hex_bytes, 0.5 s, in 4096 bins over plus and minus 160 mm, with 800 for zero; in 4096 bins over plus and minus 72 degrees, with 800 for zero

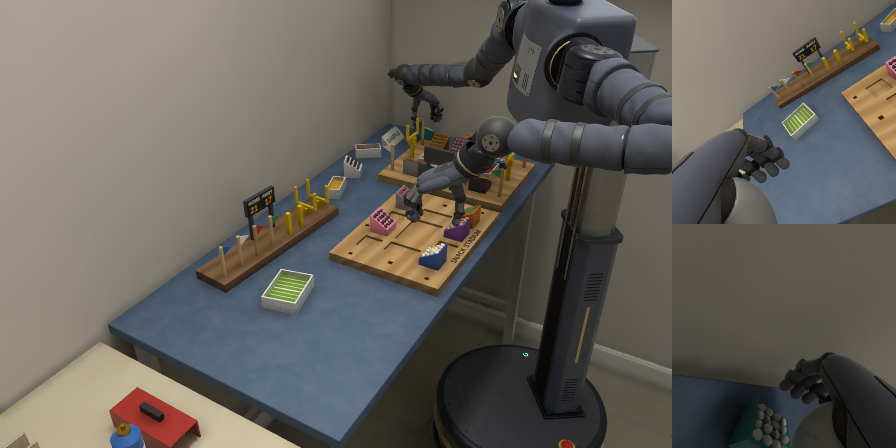R 296 902 2178, 0 100 0, 87 0 49, 68, tips 15 6 124, 21 88 125, 4 89 125, -13 89 122, -28 91 109. L 181 653 1077, 0 100 0, 89 0 -45, 62, tips 15 -9 124, 21 -85 125, 5 -85 125, -12 -85 122, -28 -88 109. Base. Camera 976, -2 53 85, 100 3 0

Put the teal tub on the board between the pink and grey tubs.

7FC805A088098038008907FF8B080080175C8018007648008007618007FE74A8068008008008008008005BB800800800800800800800800800800800800800800800800800800
